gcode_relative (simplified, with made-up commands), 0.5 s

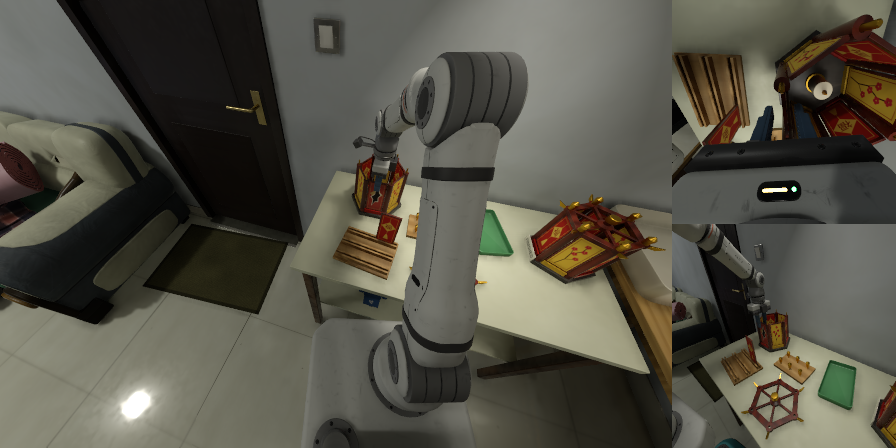R 606 35 168, 1 0 -100, 97 -25 1, 30. Base. Camera -1 154 706, 62 3 -79, 5 -100 0

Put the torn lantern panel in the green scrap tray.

G91 G1 X0.1 Y0.0 Z-0.4 A0.0 B0.0 C0.0 S0.0
